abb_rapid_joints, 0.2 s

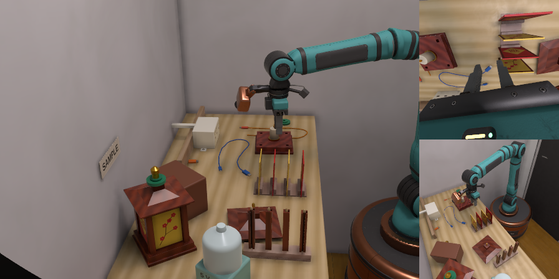R joints -2 -2 98 0 84 7, 636 19 998, -1 -1 -100, 9 100 -1, 32. Camera 984 1448 1723, -7 -88 -46, -99 10 -5
MoveAbsJ [-2.0,-2.0,98.0,-0.3,84.2,7.2], vmax, fine, tool0;
g_MoveTo 31.9;

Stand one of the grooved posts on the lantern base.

MoveAbsJ [-8.8,-0.1,94.8,0.1,85.5,15.7], vmax, fine, tool0;
